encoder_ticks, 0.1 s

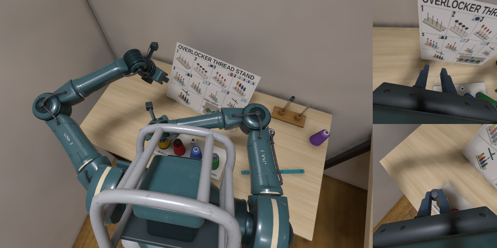R joints 95 -11 -90 101 -116 74 68, 332 219 191, 36 41 -84, 75 -66 0, 17. L joints 113 55 -100 105 -87 71 26, 528 220 272, 43 -19 -88, -41 -91 0, 29. Torso joints 374. Base. Camera 19 -44 963, 41 15 -90, 24 -97 -5
3128,1928,1020,3201,728,2888,2823,17,3331,2675,915,3238,1054,2851,2346,29,374,0,0,2048

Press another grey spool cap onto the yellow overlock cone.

3119,1908,1012,3178,717,2871,2809,0,3331,2675,915,3238,1054,2850,2346,29,374,0,0,2048
